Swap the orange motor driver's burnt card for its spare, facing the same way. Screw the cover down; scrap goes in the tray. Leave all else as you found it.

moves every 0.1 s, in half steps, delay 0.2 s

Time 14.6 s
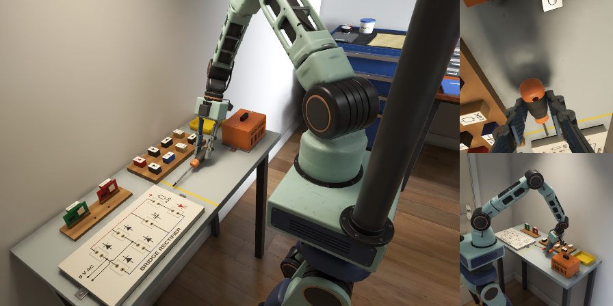C536 R466648462478591465585500447033e514515448

R492448488531500479500
R490452484531500479500
R487454481531500479500
R487456481531500479500
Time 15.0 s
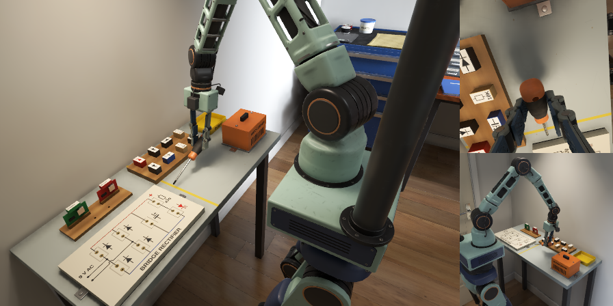C536 R465636459494599491585500447033e505498422

R487460479531500479500
R486464478531500479500
R486466476531500479500
R485470476531500479500
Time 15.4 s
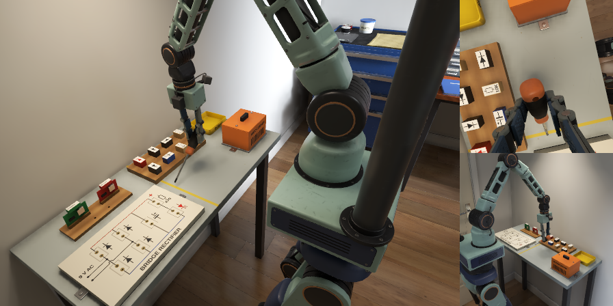C536 R462627454509599515585500447033e499494402

R485474476531500479500
R484478473533500480500
R482480472532500482500e465524432
R482484472532500482500
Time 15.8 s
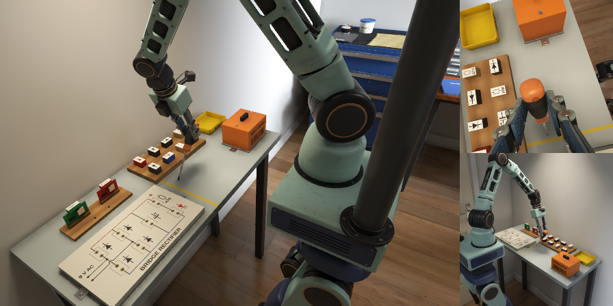C536 R459621449524590538585500447033e491496384

R482490472531500479500
R481494469531500479500
R482500468533500480500
R483504468532500482500
